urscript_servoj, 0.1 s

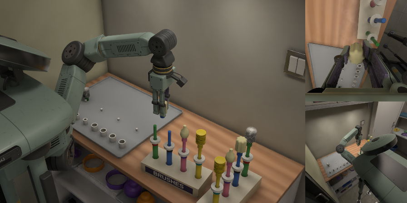R joints -37 120 61 103 52 108 -2, 572 -168 225, -1 0 -100, -98 -20 0, 30. Torso joints 591. Base. Camera -240 -874 993, 60 56 -57, 67 -74 -2
servoj([-0.6440, 2.0864, 1.0591, 1.8020, 0.9158, 1.8807, -0.0273])
rq_move(192)
set_torso([0.591])
set_base([0.000, 0.000, 0.0000])

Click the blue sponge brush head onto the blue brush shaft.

servoj([-0.5143, 2.1163, 1.0576, 1.7685, 0.8943, 1.8886, -0.0693])
rq_move(255)
set_torso([0.592])
set_base([0.000, 0.000, -0.0001])
